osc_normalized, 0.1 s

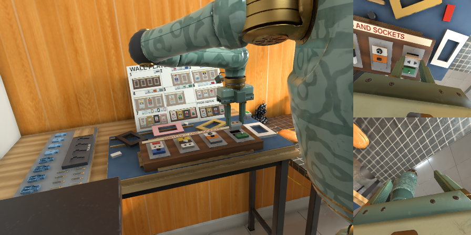R 465 -242 113, 0 0 -100, 0 -100 0, 110. L 356 270 93, 0 0 -100, 35 -94 0, 38. Base. Camera -437 348 408, 93 14 -34, 12 -99 -8

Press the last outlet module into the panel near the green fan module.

[0.000, 0.000, 0.000, 0.000, 0.000, 0.000, -1.00, -0.004, -0.003, -0.002, -0.010, -0.007, 0.004, 0.52, 0.000, 0.000, 0.000]
